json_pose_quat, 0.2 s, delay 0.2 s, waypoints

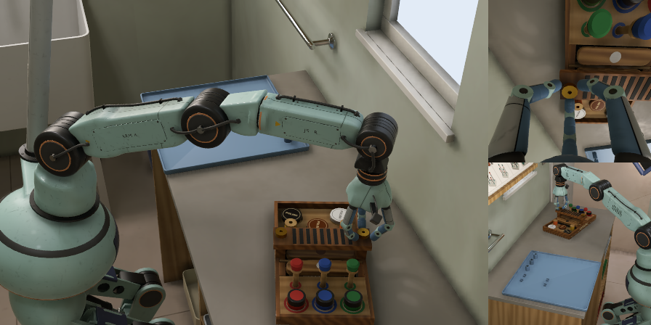R 536 -394 107, -1 -1 -100, -68 73 0, 30, tips 0 -23 146, 19 11 146, -20 11 147. Base. Camera -55 -1416 1189, 24 75 -61, 95 -30 0
{"arm": {"position": [0.536, -0.394, 0.107], "rotation": [0.004, 0.368, -0.930, 0.002], "gripper": 0.030, "thumb": [0.000, -0.023, 0.146], "index": [0.019, 0.011, 0.146], "middle": [-0.020, 0.011, 0.147]}, "base": [0.000, 0.000, 0.000]}

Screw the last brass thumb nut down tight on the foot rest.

{"arm": {"rotation": [0.004, 0.275, -0.962, 0.001], "gripper": 0.019, "thumb": [0.000, -0.016, 0.146], "index": [0.016, 0.009, 0.146], "middle": [-0.017, 0.010, 0.146]}}
